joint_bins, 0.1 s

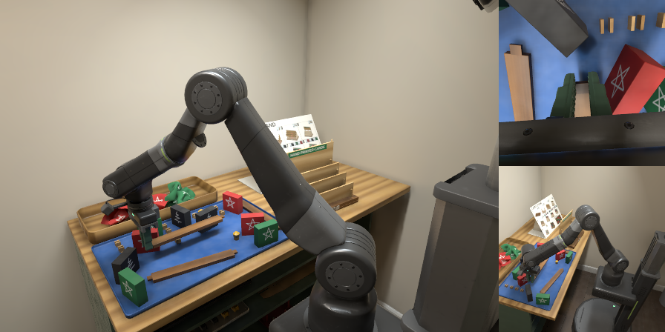R joints -34 46 75 0 59 -56, 558 262 66, 0 0 -100, 100 0 0, 14. Torso joints 403. Base. Camera -268 495 618, 75 -56 -36, -60 -80 -2

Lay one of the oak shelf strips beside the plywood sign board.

131 119 126 128 138 125 0 128 128 128 128
